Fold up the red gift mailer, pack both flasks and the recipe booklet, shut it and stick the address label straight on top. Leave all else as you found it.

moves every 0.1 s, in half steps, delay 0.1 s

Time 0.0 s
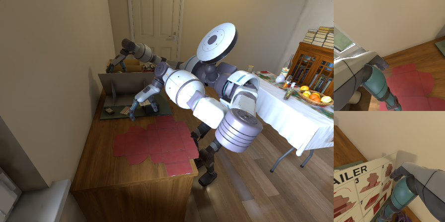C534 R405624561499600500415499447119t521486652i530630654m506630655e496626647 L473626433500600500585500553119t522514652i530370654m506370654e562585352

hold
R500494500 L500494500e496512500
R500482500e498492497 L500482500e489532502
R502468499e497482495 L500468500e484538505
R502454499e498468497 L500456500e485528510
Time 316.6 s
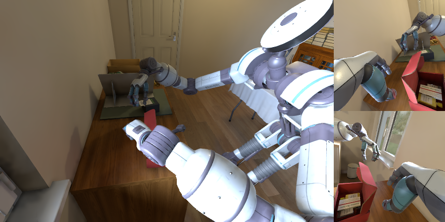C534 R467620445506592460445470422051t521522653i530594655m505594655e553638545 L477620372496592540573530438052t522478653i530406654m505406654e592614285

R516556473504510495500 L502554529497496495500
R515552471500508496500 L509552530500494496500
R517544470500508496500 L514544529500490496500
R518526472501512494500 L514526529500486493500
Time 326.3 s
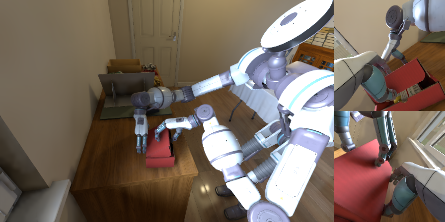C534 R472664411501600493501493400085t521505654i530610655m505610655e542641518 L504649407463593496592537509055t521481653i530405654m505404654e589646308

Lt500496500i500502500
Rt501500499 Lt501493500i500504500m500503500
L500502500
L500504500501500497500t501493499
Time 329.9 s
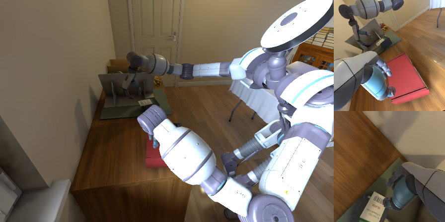C534 R448638505537591521416542466038t522529653i530587655m505587655e544610554 L489640393500600501513501401037t521471653i530413655m506413654e574625305

hold
hold
hold
R504526502504500491500
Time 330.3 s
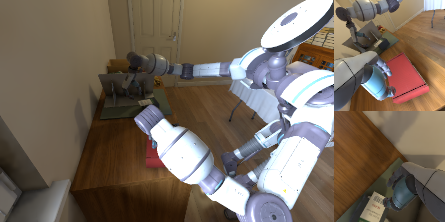C534 R448637505537591521416542466038t522529653i530587655m505587655e544610554 L489640392500600500512500401037t521471653i530413655m506413654e574624305

R509550504507500481500
R511566502509500477500
R510562501509500477500
R511562502509500477500
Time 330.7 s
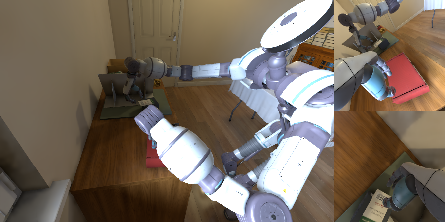C534 R451648506549583526423555469038t522529653i530587655m505587655e542612549 L489640392500600500513500401037t521471653i530413655m506413654e573624305

R515556505510500479500e488506477
R520536509509500487500e501504497
R526514512e514504517
R530502514500500500500
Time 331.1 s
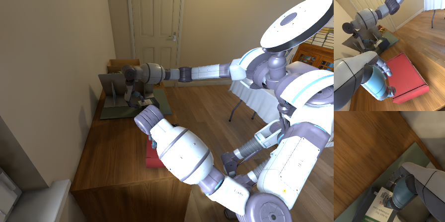C534 R455656507557576530429564472038t522529653i530587655m505587655e541613548 L489640392500600500513500401037t521471653i530413655m506413654e573624305

R530498514t500502500i500498500m500498500
R519500507t500505500i500495500m500495500
R506498501m500495500
R496498498t500505500i500495500m500495500
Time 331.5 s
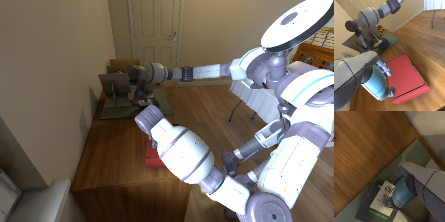C534 R459656509557577530429564472030t522533653i530583655m505583655e544614552 L489640393500600500513500401037t521471653i530413655m506413654e574624305

R493496497t500504500i500495500m500495500
Rt500504500i500495500m500495500
R496496498t499504500i500495500m500495500
R494498499t499504500i500495500m500495500
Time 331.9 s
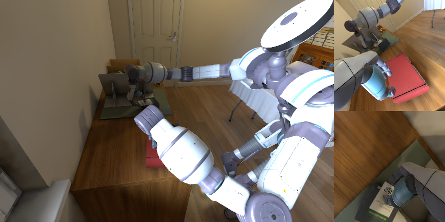C534 R458655509557576530429564472019t522537653i530577655m506577655e543614551 L489640392500600500513500401037t521471653i530413655m506413654e574624305

R494498499t500504500i500495500m500495500
R496498498t500505500i500495500m500495500
R496496498t500505500i500494500m500494500
R496496498t500505500i500494500m500494500
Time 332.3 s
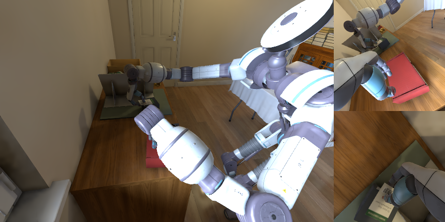C534 R457655508557577530429564472008t521543653i530571655m506571655e543613550 L489640392500600500513500401037t521471653i530413655m506413654e574624305

R494498499t500505500i500494500m500494500
R494498499t500505500i500495500
R494498499t500501499i500498499m500499499
Rt500507497i500496498m501498498
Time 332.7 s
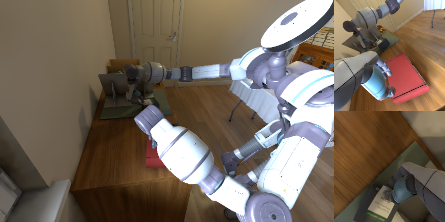C534 R456654508557576530429564472000t522545654i530565655m505566655e542613549 L489640392500600500513500401037t521471653i530413655m506413654e574624305

R499500498t501514495i500493496m501496497
Rt502518494i500490496m501494497
R499496498
R496482498
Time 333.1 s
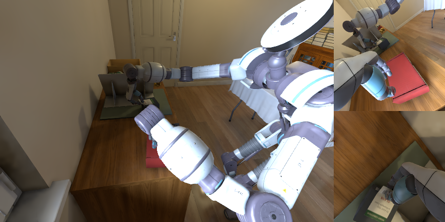C534 R456654508557576530429564472000t521547653i530563654m506565654e542613549 L489640393500600500513500401037t521471653i530413655m506413654e574624305

R495464496m500495498
R492446495499500506500
R492436495496500509500
R492428498493500514500
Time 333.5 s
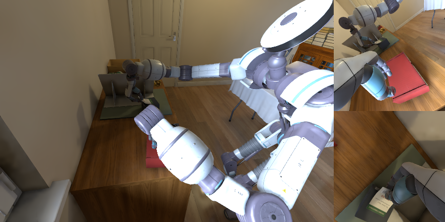C534 R454644507555579529427562471000t522548653i530563654m506565654e541610549 L489640392500600500513500401037t521471653i530413655m506413654e574624305

R489424498490498518500
R486422497490498521500e508474523
R488426496491500520500
R493452497494500513500
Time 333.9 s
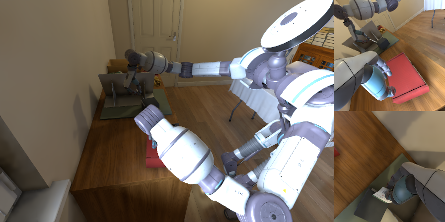C534 R452629506543587524419549467000t522548653i530563654m506565654e542605553 L489640392500600500513500401037t521471653i530413655m506413654e574624305

hold
R499502498500500500500
hold
R501498494500496500500
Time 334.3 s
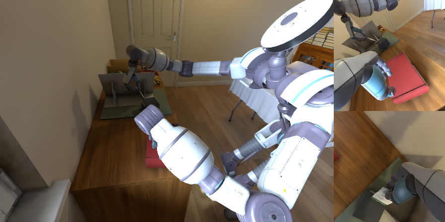C534 R451627506541588523418547466000t522548653i530563654m506565654e542605554 L489640392500600500513500401037t521471653i530413655m506413654e574624305

R518492472494480506500
R533486444490462511500
R543486430488454515500
R543486425488450515500
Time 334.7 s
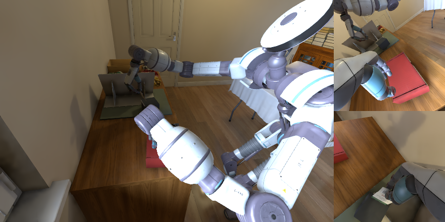C534 R456625497529592526425539447000t522548653i530563654m506565654e544607556 L489640392500600500513500401037t521471653i530413655m506413654e574624305

R540488429489448512500
R539490430491448508500
R538492433492448505500
R536496434495448503500
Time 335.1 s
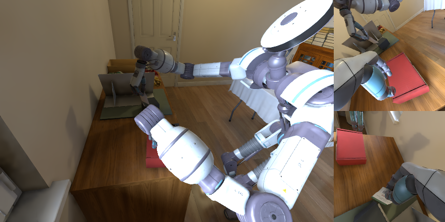C534 R464623483512595528447530421000t522548653i530563654m506565654e545610555 L489640392500600500513500401037t521471653i530413655m506413654e574624305

R536498437497446502500e488506481
R536498437498446501500e483502477 L499500498
R534498438500446500500t503516494e480502472 L496498493
R532498439500448500500 L491496487500502500500
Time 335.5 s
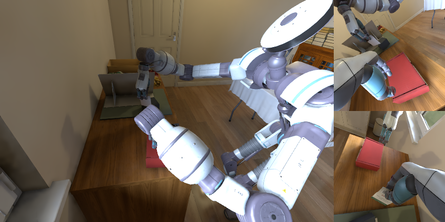C534 R470622470499595530480529406000t522548653i530563654m506565654e542611551 L489640392500600500513500401037t521471653i530413655m506413654e573624305

R532498439502448499500 L488496481
R533500441502446499500 L487496480
R532502442502446499500e477494465 L488496481500502500500
R532502442502448499500e477474475 L489496483
